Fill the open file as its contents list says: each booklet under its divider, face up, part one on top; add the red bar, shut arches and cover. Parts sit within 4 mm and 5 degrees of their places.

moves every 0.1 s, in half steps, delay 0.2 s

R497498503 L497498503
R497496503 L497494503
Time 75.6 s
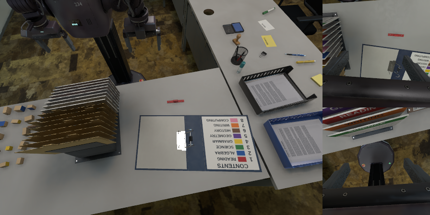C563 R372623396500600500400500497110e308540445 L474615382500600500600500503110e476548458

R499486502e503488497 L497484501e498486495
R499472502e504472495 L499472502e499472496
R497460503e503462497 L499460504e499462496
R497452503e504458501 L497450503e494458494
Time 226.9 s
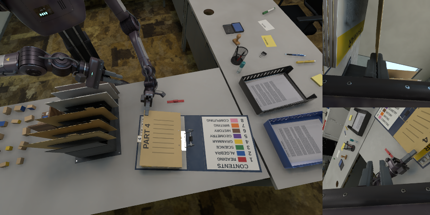C563 R444632354579560512463563432013e314587336 L466695340493500400517401499001e443641463

R435540498489470519500 L499514502
R435540504487468519500
R430536511486468516500e488478498
R425532520486470516500e481476500
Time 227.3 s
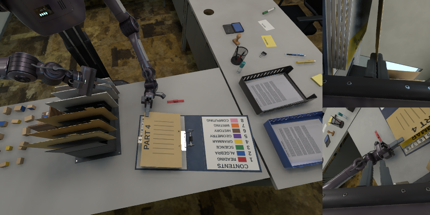C563 R429641353564573525474551418013e310583336 L466698340493499400516401499001e443641460

R420528527484472515500
R416524533482470515500
R411522540482470515500
R410518544482472515500
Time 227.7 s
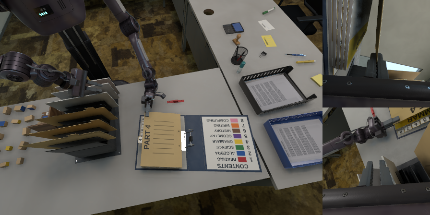C563 R413647358551581528487539409013e303579336 L466698340493500400516401499001e443641460

R406518549482472515500e473482505
R404518555482472515500e470480506
R408518554481472512500
R417520553483476511500
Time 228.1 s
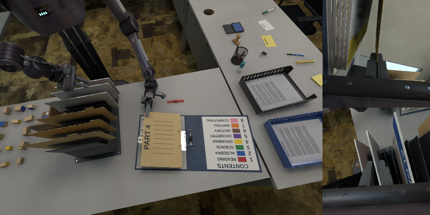C563 R393651368537590525504525403013e295575338 L465698340493500400516401499001e443641460

R440522542488482509500
R462524529494490504500
R482516515497496501500
R494506504499498502500
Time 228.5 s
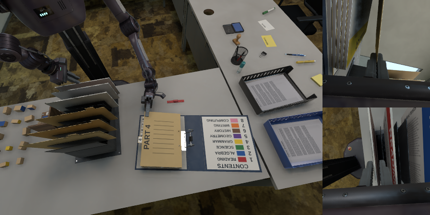C563 R379656377529594521516516403013e291576339 L466698340493500400516401499001e443642460

hold
hold
hold
hold
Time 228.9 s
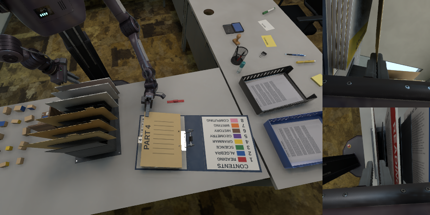C563 R379657377528594521517516403013e291576339 L466698340493500400517401499001e443642460

hold
R501500503 L499496504
hold
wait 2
R498514506 L499496502498500499540
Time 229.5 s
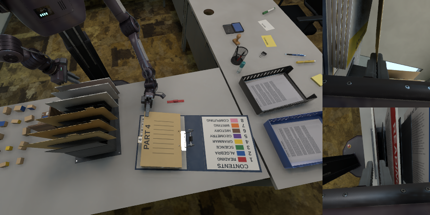C563 R379657377528594521517516403013e292576339 L465698340493500400517401499001e443642461

R497530508498500499500 L499496502498500499540
R497538509 L500498500500500500540
R499538508 L500498500500500500540
R499536508 L497498501500500500533
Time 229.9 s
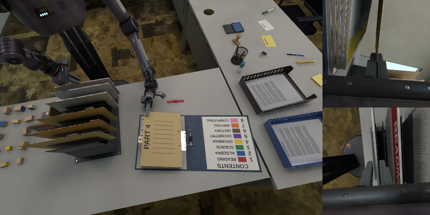C563 R379661378528594520517516403013e292579339 L466698340493499400516401500012e443642461

R497530508
R498518506
hold
hold
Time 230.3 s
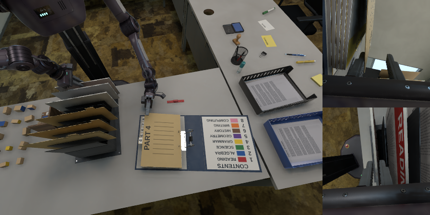C563 R378669379528594520517516403013e293583339 L466698340493500400516401499041e443642461

R499498502500500500487
hold
hold
hold
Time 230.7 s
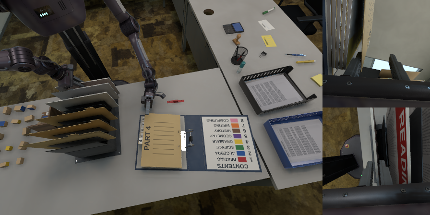C563 R378669379528594520517516403013e293583339 L466698340493500400516401499052e443642461

hold
hold
R499496502 L497498503500502500500
R500476500 L483498511500508500500
R507450498499500502500e509470493 L470498519500514500500
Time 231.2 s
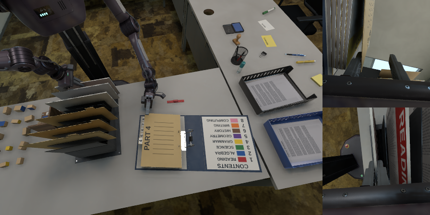C563 R378669379528594520517516403004e293583339 L465698340493500400516401499052e443642461

R525430501501500504500e537462486 L461498526500518500500
R546420502500500506500e569458480 L459494532498518499474
R565422502500500506500 L470484547497512501500
R574424501501498504500 L486470561497504503500
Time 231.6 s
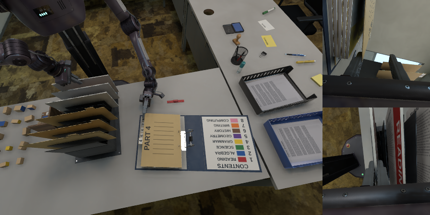C563 R384656379524595520517516403004e301575336 L457697345480499402516401498052e445640465

R563416497503500497500 L502448566493494508500
R546404491504502489500 L506428566487484512500e461504590
R527396484504504482500 L505418563484478515500e443504588
R518392481506504479500 L505412561483476517500e435500581
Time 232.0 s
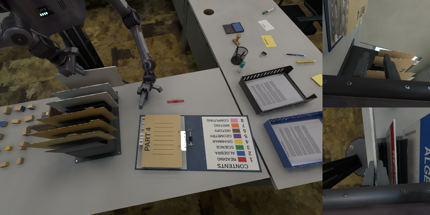C563 R398637378525594522517518403004e311567335 L457687358484493401522402503026e441641484

R516394480506504477500 L510412561481474517500
R519394477508506477500 L514414562481474517500
R521394476509510476500e461480514 L514416562481474519500
R527394473509512474500e464484512 L514416562481474519500
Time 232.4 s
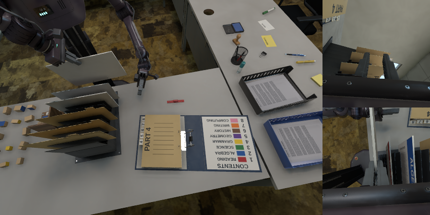C563 R402614373541588525516520403004e302562337 L459668372504480402531407520026e426639501

R535400472512514472500e476494508 L512418562483476517500
R544408471514518473500 L511424557484478515500
R556426469516520474500 L509442546487482512500
R567450469517522476500 L506460532490486509500
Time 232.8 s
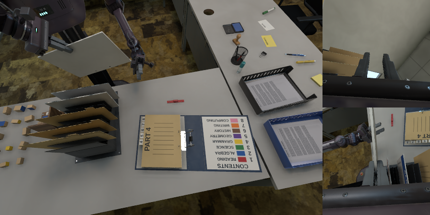C563 R408595368558577527511525404004e297560339 L461653384522472407537414535026e409635511

R579478471518526481500 L505480517
R588498474519528483500
R593518478520528486500 L501498503498500499500
R594532481522528487500e555530490
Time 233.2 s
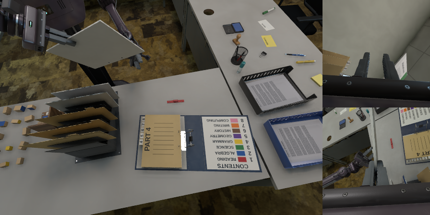C563 R427586360575562523497539408004e303564336 L462646389531468411539418543026e404633513

R591544484521528488500
R588552485520526490500
R585562488520526490500
R583568489520528490500
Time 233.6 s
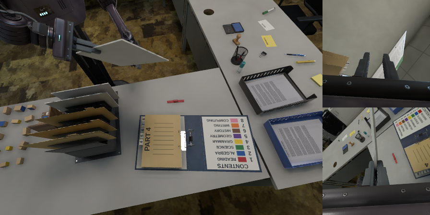C563 R447595355584552516482554418004e316571335 L463645389531467411539419543026e403633513

R577572494520528492500 L497500501
R572574494520526492500e561552514
R567578497520526490500
R559582500520528490500
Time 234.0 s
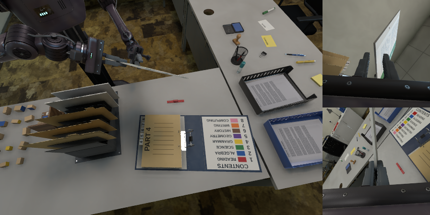C563 R465611353589546505469567432004e329583337 L463646389531468411539419543026e403633513

R548582502520528490500
R538578505519526490500e536560530
R523562508513520492500e525544524
R510542508510514495500e513534517
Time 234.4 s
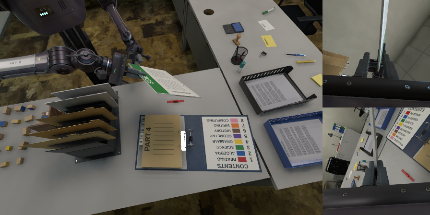C563 R477629352591540492462578451004e338597342 L463646389531468411539419543026e403633513

R500520506506508496500e505520510
R497504503
hold
hold
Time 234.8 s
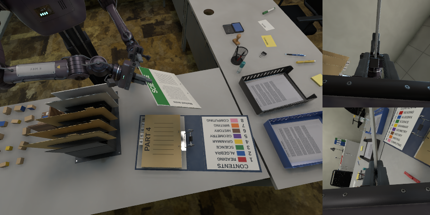C563 R479635353592538488460581457004e340602345 L463646389531467411539419543026e403633513

hold
hold
hold
R496494501 L496498501
hold
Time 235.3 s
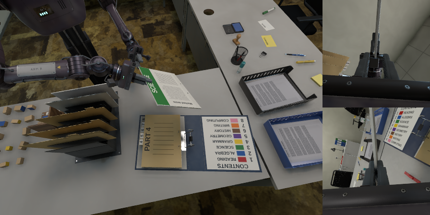C563 R479635353592538488460581457004e340602345 L463646389531467411539419543026e403633513

hold
hold
L502492484
L508486467
R497496501 L514482456
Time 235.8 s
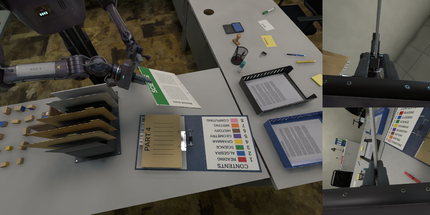C563 R479634353592538488460581457004e340602345 L463645388531467411539419543026e404633512

L514482454
L510484459
L507486469
L502490482
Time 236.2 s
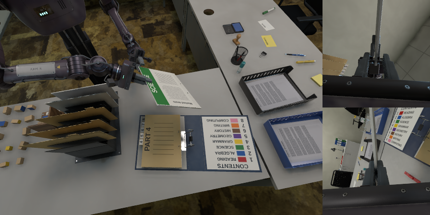C563 R479634353592538488460581457004e340602345 L466642379531467411539419543026e408638505

hold
hold
L497498503500500500474
hold
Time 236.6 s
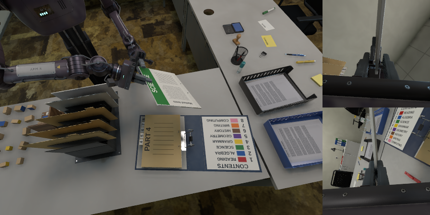C563 R479634353592538488460581457004e340602345 L467641376531467411539419543026e409639503

hold
hold
hold
R496498501501500498500
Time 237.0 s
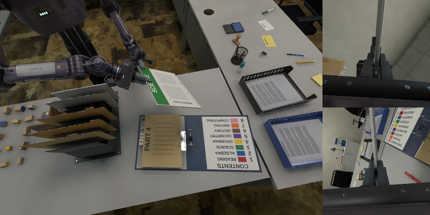C563 R479634353592538488461581457004e340602345 L467641376531467411539419543004e408639504

R497498501500500500518
hold
L497498501
hold
hold
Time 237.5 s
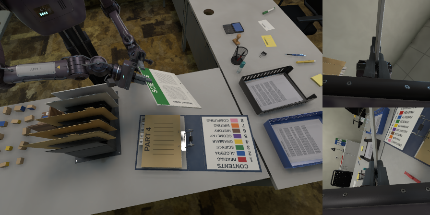C563 R479635353592538488460581457004e340602345 L467641376532468411539419543004e408639503

R495498502
R493498502 L497496501
R485494499 L504500501
R476486496 L509502503
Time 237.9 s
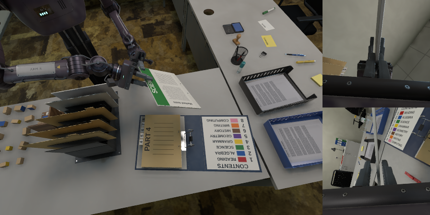C563 R479634353592538488461581457022e340602345 L467641376532468411539419543004e408639504

R466480494 L516506504
R460476494 L516512502501500498500
R465482496 L504528482505506493500
R477486498 L491546461511512487500
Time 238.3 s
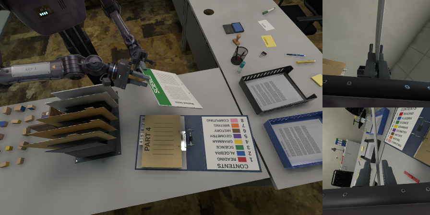C563 R474631352592538488461581457022e334601342 L470643376532468411539419543004e410639503

R490494498 L484564443518518481500
L481574436521520478500
L479580433521520478500
L477580434521520478500
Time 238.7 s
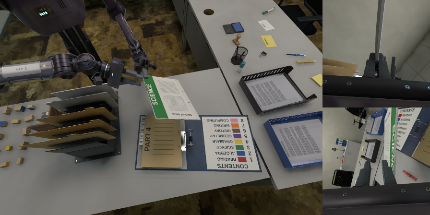C563 R470629351592538488461581457022e331600342 L468657365516478404534410527004e423642496

L475580434521520478500
L472582435520520480500
L470582442514516484500
L469576451511510487500
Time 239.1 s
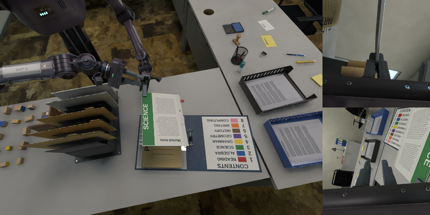C563 R470629351592538488461581457022e331600342 L464676350498493400522403507004e437642482

L471560464
L477540477501502496500
L484520490
hold
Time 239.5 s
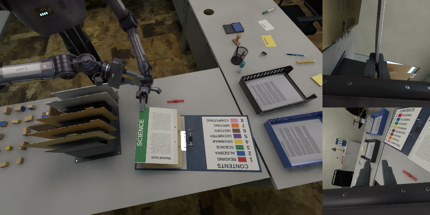C563 R470629351592538488461581457022e331600342 L458690341493499400517401500004e439643469

hold
hold
hold
L499496502
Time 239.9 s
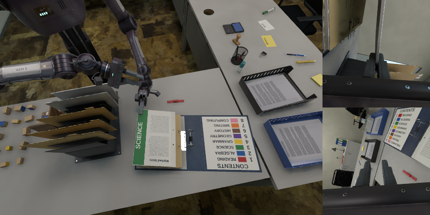C563 R470629351592538488461581457022e331600342 L458691340493499400517401500004e439643469

R496500501
hold
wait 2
R495494485496492501491e498484493 L510496502
R493492468491484501500e493474489 L523498500
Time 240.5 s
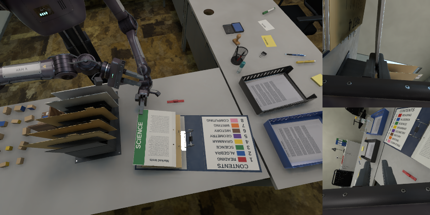C563 R470629351592538488461581457022e331601342 L458691340493499400517401500004e439643469

R490490452486478503500e492466487 L530498498
R487490447483474507500 L526498499
R483490447481472510500 L519502500
R477492451481472512500 L510506502
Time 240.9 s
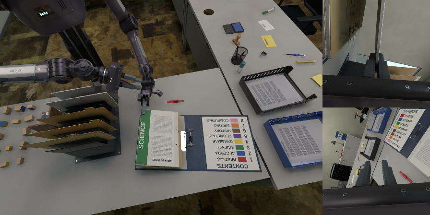C563 R469628343592539497465577446021e329594339 L463691340493499400517401500004e442642466

R473494458478472513500 L502508501
R471494462477472515500 L497512501
R466496464479474518500 L497518501
R462496465478476520500 L497520501
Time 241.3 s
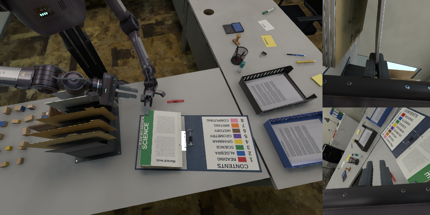C563 R463627331586550510473562426013e329585337 L465694340493499400517401500004e442642463

R457496465478476520500 L497514501
R450494467480476520500e511448500
R442492466480476520500e508444501 L499496504e497500490
R437490462479476522500e506444502 Le498504493
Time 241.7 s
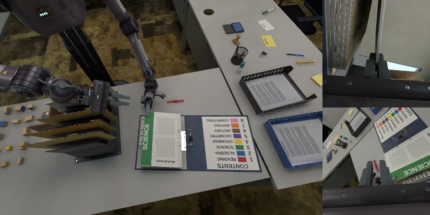C563 R456627324577562516480547414013e329574336 L465698340493499400517401500004e442641460

R426488458481478523500e506444506
R418482456481476523500
R409478452484476522500
R403476450486476521500 L497494501
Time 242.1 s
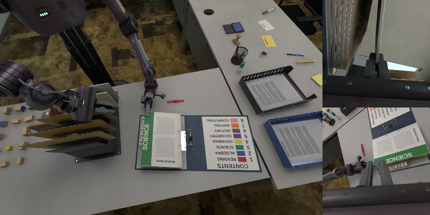C563 R441624315562576518490531405013e328561337 L465698340493499400517401499004e442642461

R399478449488478521500
R399480449491480520500
R401484450491480520500
R401492451493480519500
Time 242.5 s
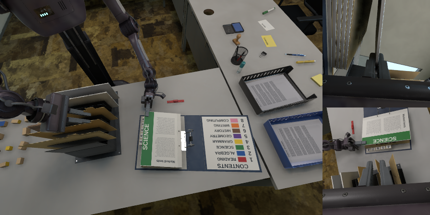C563 R421620303547586519503520402013e327551339 L465698340493499400517401500004e442642461

R403506457494482517500e526476511
R412520462495484515500e521492506
R440532478496490511500e518512498
R467540497498496506500e509524493
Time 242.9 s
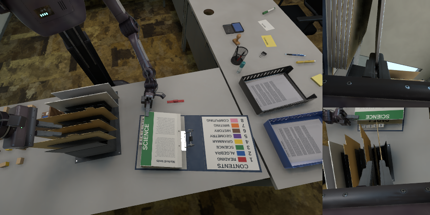C563 R398620291531593520515516403013e329546341 L465698340493499400517401500004e442642460

R486526503499498502500
R496508505
hold
hold
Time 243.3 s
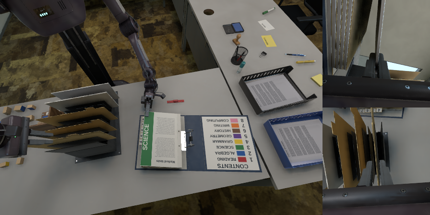C563 R394626290528594521517516403013e328548340 L465698340493499400517401500004e442642460

hold
R499500504
R500500506
hold
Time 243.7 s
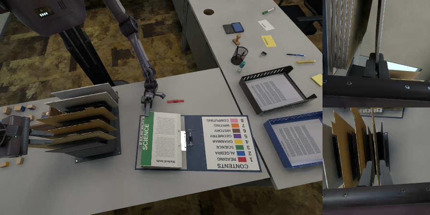C563 R394626290528594520517516403013e328549340 L465698340493499400517401500004e442642460

R498498506
hold
hold
R497514508 L499496502496498499540
R497530509 L499496502496498499540
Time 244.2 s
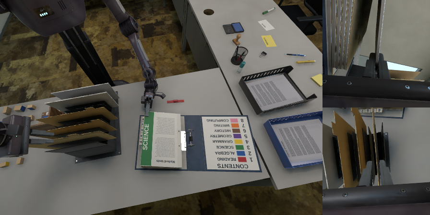C563 R394626291528594520517516403013e328548340 L465698340493499400517401500004e442642460

R494538511 L499496502499500497540
R496540511 L499498504499500497539
R498538510 L497498503
R497532508
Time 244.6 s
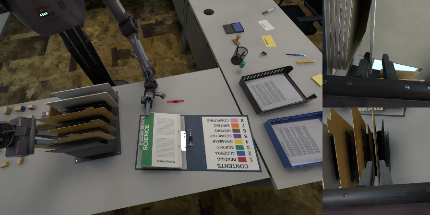C563 R394633292528594520517516403013e325552338 L466698340493498400516401501038e441642460

R497516508
R498504506
hold
R499498504499500502487
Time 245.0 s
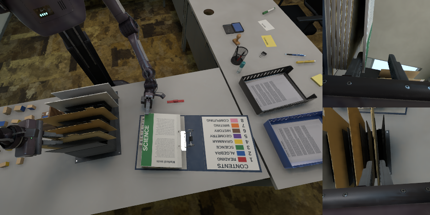C563 R393638293528594520517516403013e324555337 L465698340493498400515401501049e441642460

hold
hold
L499496502
R497496503 L497496503500502500500
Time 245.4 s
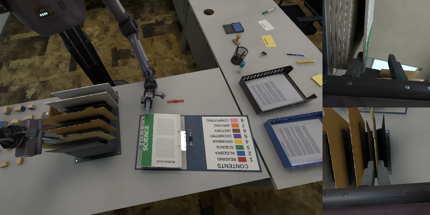C563 R394638293527594520517516403001e325554338 L465698340493498400516401501049e441642460

R497476501501500498500 L483498511500508500500
R501448498501502496500 L470498519499514502500
R503420497502502490500 L459498526499518502500
R506400494504502484500 L457492531500520500477
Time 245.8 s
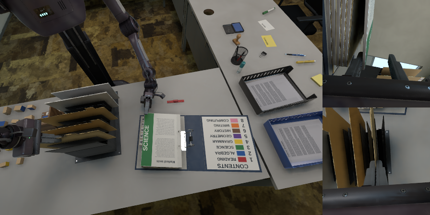C563 R394631292530593521517516403001e325552338 L461698342486498401516401500049e442642461

R508392490506504477500 L470482547500512500500
R515394488506504470500 L486468561497504503500
R520402490507506464500e476490502 L497448567493492508500
R528410493507506464500 L506430566487484512500
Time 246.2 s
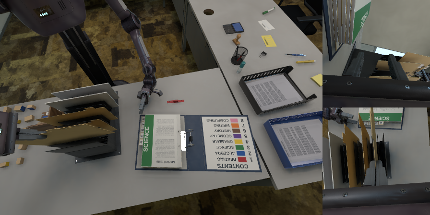C563 R396610289544587523517517403001e321546340 L456694351479497402517401499049e443641473

R535414498505506463500 L509420563484478515500
R549414501503506463500 L512416562481476517500
R564418506502506465500 L514414562481474517500
R578422509501508468500 L516414563483474517500
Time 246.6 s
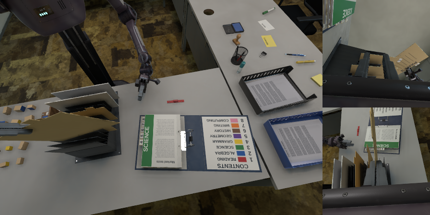C563 R406589288570568524517516403001e314547339 L458676367497484401528405514026e432641493

R588432517499510472500 L516414563482474519500
R594448523498512476500 L515416565481474519500
R601472528500516481500 L514420562481476517500
R601496532504522484500 L511426557484478515500
